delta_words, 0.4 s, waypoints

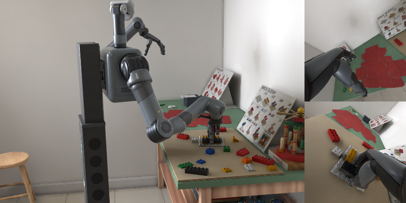R 288 591 1797, -2 100 0, 13 1 99, 44, tips 17 16 123, 26 77 125, 6 77 124, -13 40 67. L 9 182 2346, 0 100 0, -96 0 -27, 96, tips 17 13 122, 29 -106 123, 6 -107 125, -18 -107 121. Base. Camera 629, -1 21 98, 100 3 0

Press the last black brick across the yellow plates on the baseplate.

R up 5 away 1 cw 1 open 1t500499500i500500500m500500500r500500499 L right 0 B500500500
